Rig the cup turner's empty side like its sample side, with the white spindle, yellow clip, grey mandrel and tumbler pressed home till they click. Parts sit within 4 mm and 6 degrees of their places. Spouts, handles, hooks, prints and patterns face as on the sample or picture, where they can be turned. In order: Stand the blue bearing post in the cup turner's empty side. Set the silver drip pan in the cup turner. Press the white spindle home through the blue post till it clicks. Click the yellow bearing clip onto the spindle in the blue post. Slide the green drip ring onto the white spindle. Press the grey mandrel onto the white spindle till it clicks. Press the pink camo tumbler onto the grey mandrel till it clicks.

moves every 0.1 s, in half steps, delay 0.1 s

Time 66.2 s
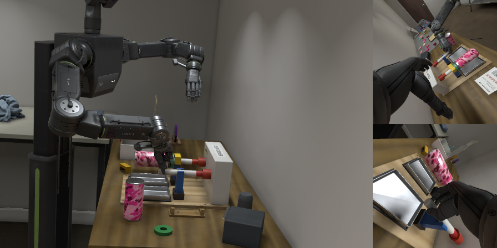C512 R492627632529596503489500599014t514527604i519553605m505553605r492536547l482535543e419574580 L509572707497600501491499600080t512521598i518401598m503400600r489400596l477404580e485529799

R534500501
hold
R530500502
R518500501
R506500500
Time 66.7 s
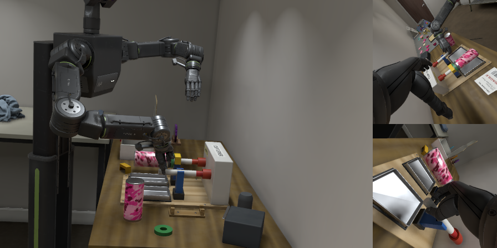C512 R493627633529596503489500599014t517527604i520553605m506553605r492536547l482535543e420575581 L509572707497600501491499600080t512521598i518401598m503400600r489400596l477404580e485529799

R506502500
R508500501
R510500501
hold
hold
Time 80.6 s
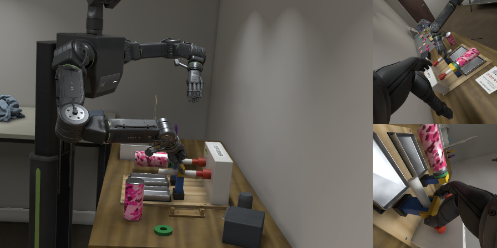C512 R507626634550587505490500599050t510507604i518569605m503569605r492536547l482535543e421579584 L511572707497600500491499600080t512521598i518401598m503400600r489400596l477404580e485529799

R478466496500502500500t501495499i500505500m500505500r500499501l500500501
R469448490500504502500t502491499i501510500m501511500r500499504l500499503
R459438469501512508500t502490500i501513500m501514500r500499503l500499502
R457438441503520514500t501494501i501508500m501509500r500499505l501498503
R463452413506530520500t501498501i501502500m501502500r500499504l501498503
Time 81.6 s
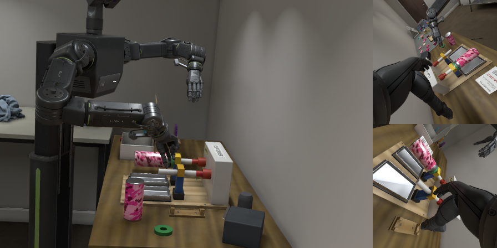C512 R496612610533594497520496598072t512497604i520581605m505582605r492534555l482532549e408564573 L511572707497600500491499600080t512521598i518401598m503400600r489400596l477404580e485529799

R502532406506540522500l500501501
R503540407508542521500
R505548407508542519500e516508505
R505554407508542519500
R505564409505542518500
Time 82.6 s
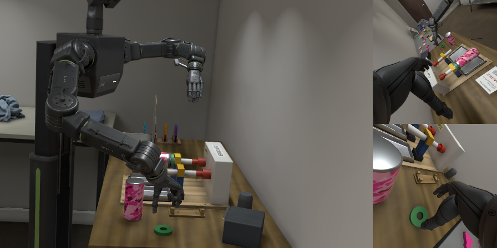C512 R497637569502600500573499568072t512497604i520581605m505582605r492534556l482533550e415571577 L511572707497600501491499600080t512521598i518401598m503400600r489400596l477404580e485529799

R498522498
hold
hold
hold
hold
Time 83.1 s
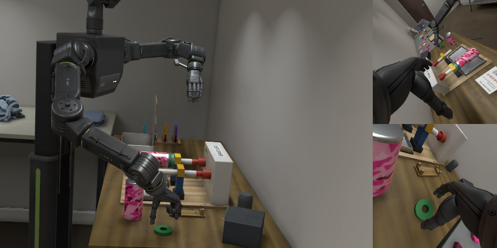C512 R497643567500600500577500564072t512497604i520581605m505582605r492534556l482533550e418574579 L511572707497600501491499600080t512521598i518401598m503400600r489400596l477404580e485529799

hold
R500498502
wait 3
R498502504t500502500i500499500m500499500
R498510504t500508501i500496501m500496500r500500499l500500499
R498522504500502500500t500502500i500497500m500498500r499500500l501500500
R498530504t500505500i500497500m500497500r500500499l501500500
R498532504t501512500i499494500m500494500r500500498l500500499
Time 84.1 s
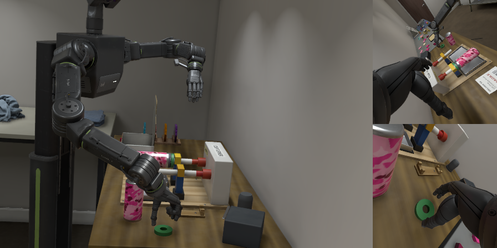C512 R497645568500600500577500564065t512502605i520578606m505579605r492534555l482533549e419575580 L511572707497600501491499600080t512521598i518401598m503400600r489400596l477404580e485529799

R498530502t500499500i500501500m500499500r500500501l500500501
R496524502r500500501l500500501
R498514502
R498506502
hold
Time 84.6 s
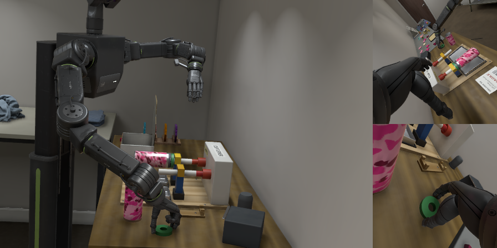C512 R497652568500600500577500564063t512502605i520578605m505578605r492534556l482533550e421578583 L511572707497600501491499600080t512521598i518401598m503400600r489400596l477404580e485529799

hold
hold
Rt500504500i500495500m500494500
Rt500510500i500489500m500489500
Rt500510500i500489500m500488500
Rt500510500i500489500m500490500
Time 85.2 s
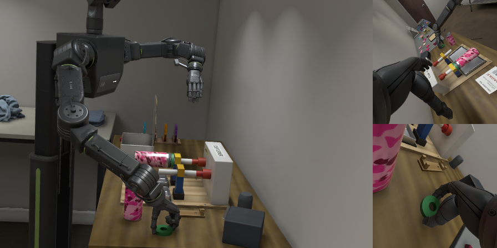C512 R497652568500600500577500564052t512506605i520571606m505571605r492534556l482533550e421578583 L511572707497600501491499600080t512521598i518401598m503400600r489400596l477404580e485529799

Rt500503500i499500500m500499500
Rt501513499i499498500m500497499r500500498l500500498
Rt501522497i499494499m500493498
Ri499491499m500490497r500500497l501500498
Rt501521497i499488499m500487497l501500498
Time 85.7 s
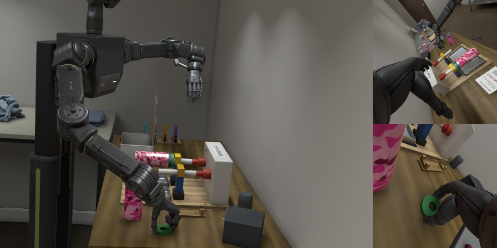C512 R497652568500600500577500564049t513509605i520570606m505570605r492534554l482533548e421578583 L511572707497600501491499600080t512521598i518401598m503400600r489400596l477404580e485529799

Ri499487499r500500498
Rt501521497r500500498l500500498
Ri499488499r500500498l500500498
hold
Rr500500498l500501498
R498494502
R498488502
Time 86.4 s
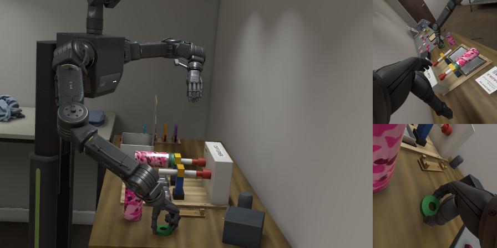C512 R497652568500600500577500564049t513508605i520569606m505569605r492533550l482534544e421578583 L511572707497600501491499600080t512521598i518401598m503400600r489400596l477404580e485529799

R498472502500498498500r500501499l500501499
R496454502496494494500
R497438510491486489500
R493432519485478483500t500522497r500501499e455464469
R494432529480472480500
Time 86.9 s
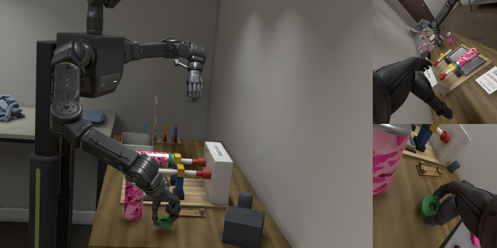C512 R497643569504600496574499568049t513508605i520569606m505569605r492534548l482535543e417575580 L511572707497600501491499600080t512521598i518401598m503400600r489400596l477404580e485529799

R493440533478468478500
R491446537478468478500
R491454537478468478500r499501499
R489458539476468478500
R489462539476468478500
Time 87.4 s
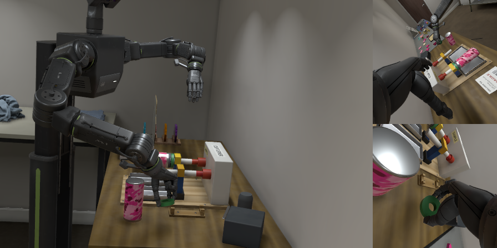C512 R496631575524596482556502583049t512508605i520569606m505569605r492535547l482535543e406567574 L511572707497600501491499600080t512521598i518401598m503400600r489400596l477404580e485529799

R487466541476468478500
R485472541476470478500
R485476541476470478500
R483480541474470478500
R481482542474470478500
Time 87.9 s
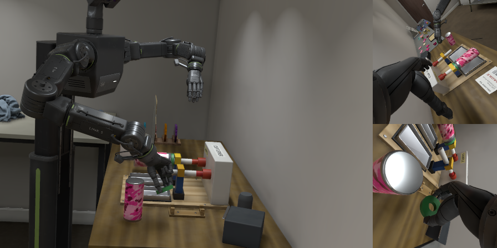C512 R494624584545585473535511593049t512508605i520569606m505569605r491536547l482535543e399560572 L511572707497600501491499600080t512521598i518401598m503400600r489400596l477404580e485529799

R477488542472470478500
R477492542472470478500
R477494542472470480500
R475498540472470480500
R475500540472470480500
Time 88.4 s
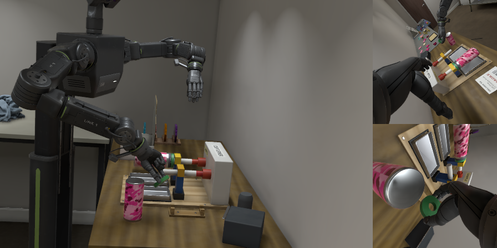C512 R490622593565569469517527595049t512508605i520569606m505569605r491536547l482535543e394554570 L511572707497600501491499600080t512521598i518401598m503400600r489400596l477404580e485529799

R475502540472472480500
R473504540472472480500t502522497
R473506538470472480500
R473508538470472478500
R473510538470472480500
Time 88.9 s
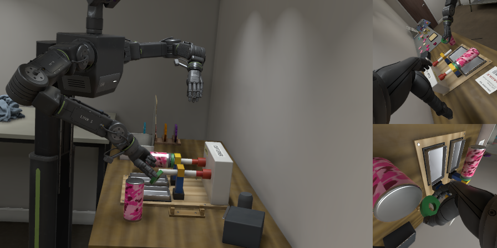C512 R485622601581551471502547588049t512508605i520569606m505569605r491536547l482535543e391551570 L511572707497600501491499600080t512521598i518401598m503400600r489400596l477404580e485529799

R473510538468474480500
R475510540468474480500
R475510540468474480500
R475512540468474480500
R475512540466474481500
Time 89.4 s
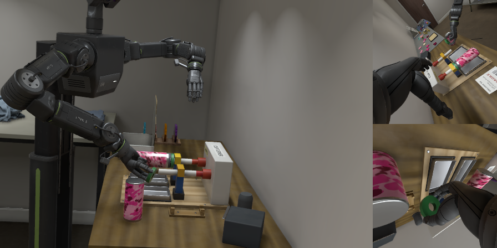C512 R480624610592532479494567574049t513508605i520569606m505569605r491536547l482535543e387555572 L511572707497600501491499600080t512521598i518401598m503400600r489400596l477404580e485529799

R477512542466474481500
R477512544466474481500
R480512548466476481500
R484514549466476481500
R494514553465476483500
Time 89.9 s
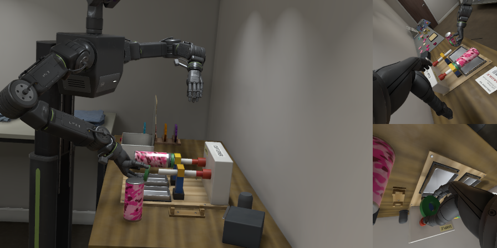C512 R476627620599514492492584553049t513508605i520569606m505569605r491536547l482535543e381563576 L511572707497600501491499600080t512521598i518401598m503400600r489400596l477404580e485529799

R506512556465476483500
R522510550469478484500
R531508536473482486500
R532504522481488491500
R523500510488492495500
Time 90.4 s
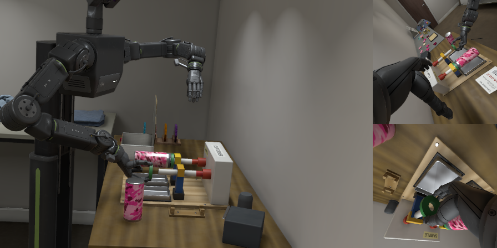C512 R480629631600501507497595530049t513508605i520569606m505569605r491536547l482535543e382575582 L511572707497600501491499600080t512521598i518401598m503400600r489400596l477404580e485529799

R512500503
hold
hold
hold
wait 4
R496498500
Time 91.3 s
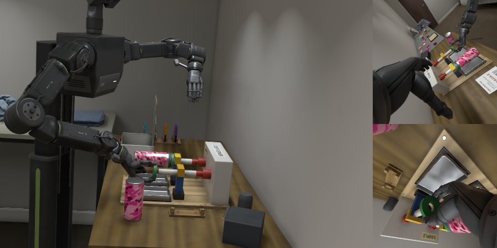C512 R482629631600500509497596526049t513508605i520569606m505569605r491536547l482535543e385577583 L511572707497600501491499600080t512521598i518401598m503400600r489400596l477404580e485529799

hold
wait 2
R500500500
R502500502
R506500502
R510498503
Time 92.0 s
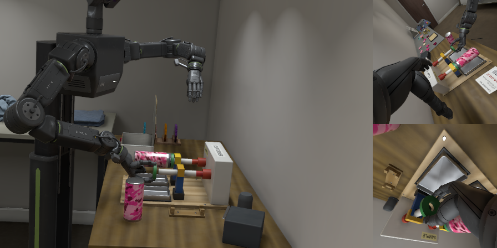C512 R482629631600500509497596526049t513508605i520569606m505569605r491536547l482535543e385577583 L511572707497600501491499600080t512521598i518401598m503400600r489400596l477404580e485529799

R510498503
R510498501
R510500501
R510500501
R510498501
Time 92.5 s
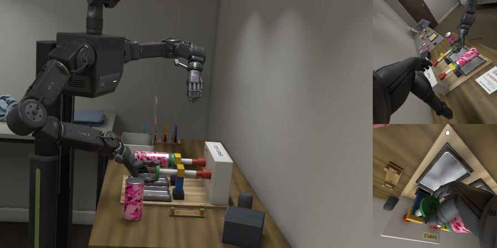C512 R485629632600500509497596526049t513508605i520569606m505569605r491536547l482535543e387578583 L511572707497600501491499600080t512521598i518401598m503400600r489400596l477404580e485529799

hold
hold
hold
hold
R502500502
R506500502
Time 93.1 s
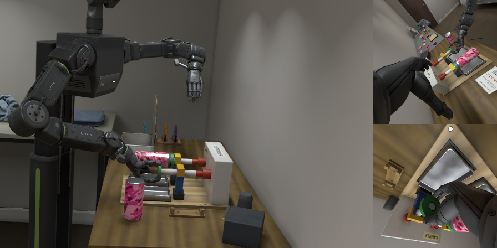C512 R486629632600500509497596526049t513508605i520569606m505569605r491536547l482535543e388579583 L511572707497600501491499600080t512521598i518401598m503400600r489400596l477404580e485529799

R512500503
R520498502t500522497
R526498504
R532498503
R534500503
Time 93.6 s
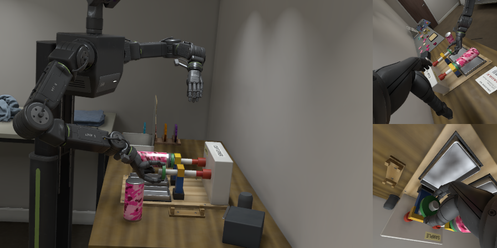C512 R491629632600500509497596526049t512508605i520569606m505569605r491536547l482535543e391580583 L511572707497600501491499600080t512521598i518401598m503400600r489400596l477404580e485529799

R536498503
R532498503
R528498504
R518498503
R512498501
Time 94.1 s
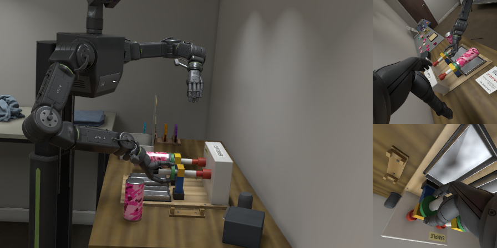C512 R499629633600500509497596526049t512508605i520569606m505569605r491536547l482535543e398583584 L511572707497600501491499600080t512521598i518401598m503400600r489400596l477404580e485529799

hold
hold
R498500500
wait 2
Rt501511499i499494499m500494499
Rt501500500i500499500m500499500
Rt500499500i500501500m500501500
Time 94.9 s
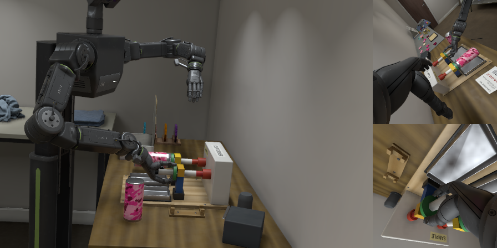C512 R500629633600500509497596526049t512508605i520569606m505569605r491536547l482535543e399583585 L511572707497600500491499600080t512521598i518401598m503400600r489400596l477404580e485529799

Rt500499500i500502500m500502500
Rt500499500i500502500m500502500
Rt500498500i500503500m500503500
Rt500493500i500508500m500508500r500500502l500500501
Rt500492500i500509500m500509500r500499503l501498503
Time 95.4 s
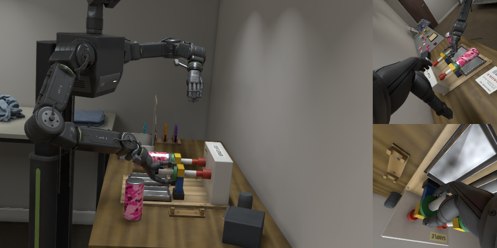C512 R500629633600500509497596526055t512505605i520572606m505572605r491536547l482535543e399583585 L511572707497600501491499600080t512521598i518401598m503400600r489400596l477404580e485529799

Rr500499506l500498504
Rr500499505l500499502
Rr500500503l500500501
Rr500500502l501500501
R494498500
R486498501l500500501
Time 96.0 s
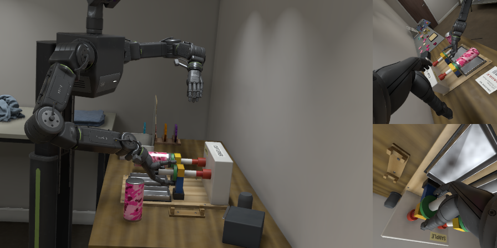C512 R500629633600500509497596526072t512497605i520581606m505581605r491534554l482533547e399583585 L511572707497600501491499600080t512521598i518401598m503400600r489400596l477404580e485529799

R470500498r500500501l500500501
R450500496l500500501
R427498494r500499501l500500501
R411498491504502502500l500500502
R413496487512508505500
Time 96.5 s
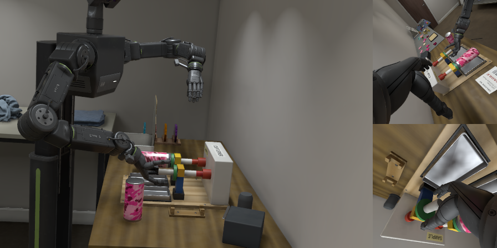C512 R494629633600500509497596526072t512497605i520581606m505581605r491534555l482533549e393581583 L511572707497600500491499600080t512521598i518401598m503400600r489400596l477404580e485529799

R430494482523514510500l501500501
R452490478531520516500
R468488474535522517500
R478486474535524517500
R482486471536524519500
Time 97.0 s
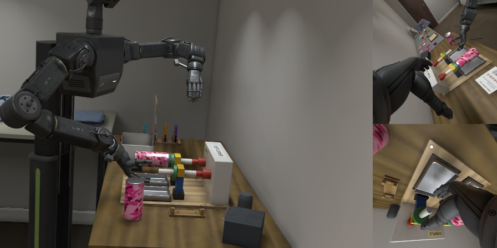C512 R478628628600508499493590543072t512497605i520581606m505581605r491533556l482533550e383571580 L511572707497600500491499600080t512521598i518401598m503400600r489400596l477404580e485529799

R486486473534524519500
R492484473534524519500
R498484472534524519500
R502482472534526519500
R504484474534526519500
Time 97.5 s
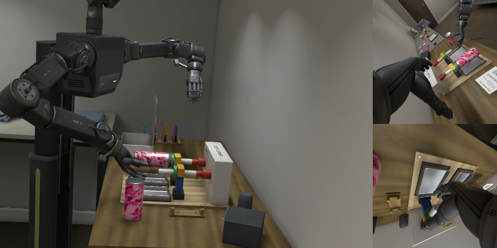C512 R475625621596526485491574567072t512497605i520581606m505581605r491533556l482533550e383561575 L511572707497600501491499600080t512521598i518401598m503400600r489400596l477404580e485529799

R506484475532526520500
R508484475532526522500
R512482475532526522500
R514482475530526522500
R514484477530526522500
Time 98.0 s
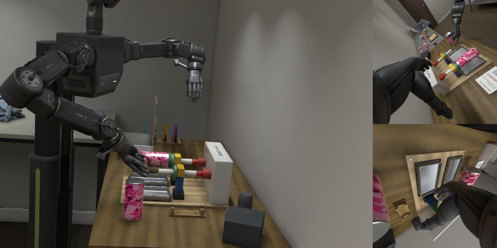C512 R476623615587543477495555583072t512497605i520581606m505581605r491533556l482533550e387553571 L511572707497600501491499600080t512521598i518401598m503400600r489400596l477404580e485529799

R514484479530528522500
R514484479530528522500
R516484479530528522500
R518484476528528522500
R518484476528528522500
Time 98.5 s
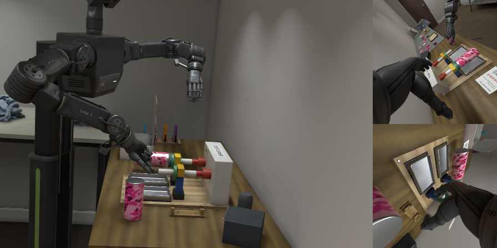C512 R480620610572563472506534594072t512497605i520581606m505581605r491533556l482533550e390549570 L511572707497600501491499600080t512521598i518401598m503400600r489400596l477404580e485529799

R520484476528528522500
R522484476528528524500e510524503
R522484476528530524500
R524484476526530524500
R524482472526530524500
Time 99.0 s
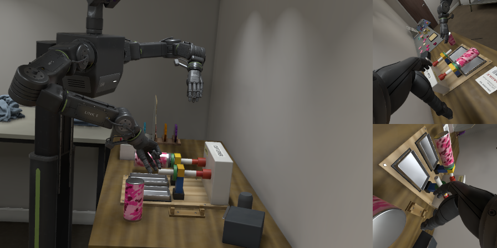C512 R485617604551582475525514596072t512497605i520581606m505581605r491533556l482533550e392552570 L511572707497600501491499600080t512521598i518401598m503400600r489400596l477404580e485529799

R528482470524528524500
R528482470522528522500
R524484474518524519500
R517486481513518513500
R509490487
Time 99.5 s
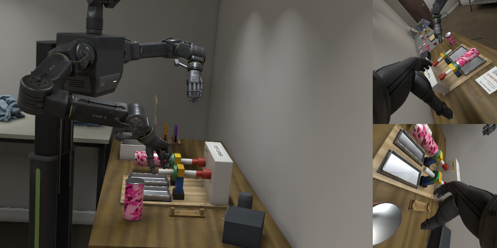C512 R490614597530594482544503590072t512497605i520581606m505581605r491533556l482533550e397558571 L511572707497600501491499600080t512521598i518401598m503400600r489400596l477404580e485529799

R504494494502504504500
hold
hold
R498500502
hold
hold
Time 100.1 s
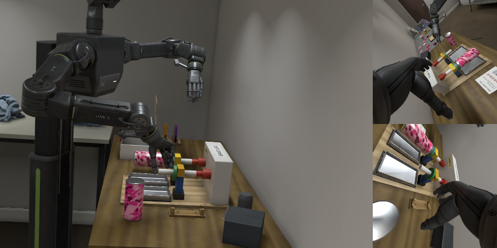C512 R492613596526595484547502588072t512497605i520581606m505581605r491533556l482533550e399559572 L511572707497600501491499600080t512521598i518401598m503400600r489400596l477404580e485529799

B500499501
B501494508
B502485523
B504474539
B506465553
B508458562
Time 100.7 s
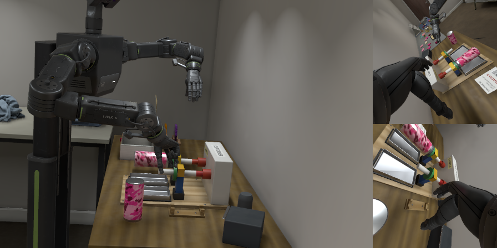C512 R497613597527595485542503591072t512497605i520581606m505581605r491533556l482533550e406559566 L510572709497600500485500599080t512521598i518401598m503400600r489400596l477404580e478529799

B509455568
B509454569
B509456567
B507461560
B506469548
